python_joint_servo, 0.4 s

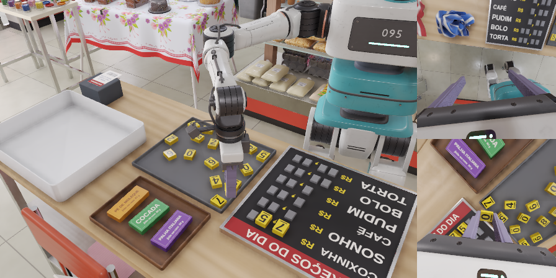R joints 89 43 -90 71 90 -90 94, 563 -317 918, 0 0 -100, -92 -40 0, 35. L joints 130 45 -82 122 -45 103 -95, 266 158 1159, 0 0 -100, 0 -100 0, 128. Torso joints 358. Base. Camera 1171 -112 1573, -73 -31 -61, -36 93 -5
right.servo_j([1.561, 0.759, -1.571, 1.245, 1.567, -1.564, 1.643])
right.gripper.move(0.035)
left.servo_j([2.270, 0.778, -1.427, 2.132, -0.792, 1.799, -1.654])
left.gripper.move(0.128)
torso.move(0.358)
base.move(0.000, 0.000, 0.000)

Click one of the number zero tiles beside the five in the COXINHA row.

right.servo_j([1.551, 0.587, -1.579, 1.128, 1.565, -1.545, 2.269])
right.gripper.move(0.025)
left.servo_j([2.269, 0.778, -1.428, 2.133, -0.793, 1.798, -1.654])
